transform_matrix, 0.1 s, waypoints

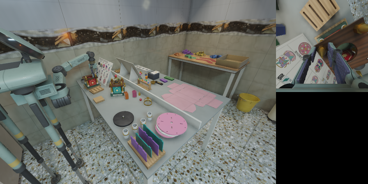R 631 422 149, 0 0 -100, -84 54 0, 34. Base. Camera 265 -942 663, 51 70 -51, 79 -61 -4
matrix: -0.536 -0.844 0.000 0.631 -0.844 0.536 0.001 0.422 -0.001 0.001 -1.000 0.149; gripper: 0.034
base: 0.000 0.000 0.000

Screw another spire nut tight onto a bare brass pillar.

matrix: 0.138 -0.990 -0.001 0.631 -0.990 -0.138 0.001 0.422 -0.001 0.001 -1.000 0.148
base: -0.001 0.001 0.000
